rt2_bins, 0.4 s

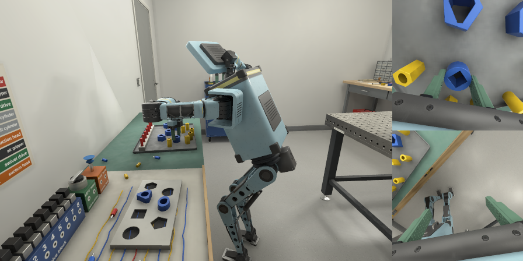R 307 -303 331, 0 0 -100, 0 -100 0, 110. L 421 152 36, 0 0 -100, 1 -100 0, 49. Base. Camera -347 1202 528, 48 -81 -33, -87 -49 -4

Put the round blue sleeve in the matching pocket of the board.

0 128 128 128 128 128 128 0 122 146 175 128 128 127 162 128 128 128
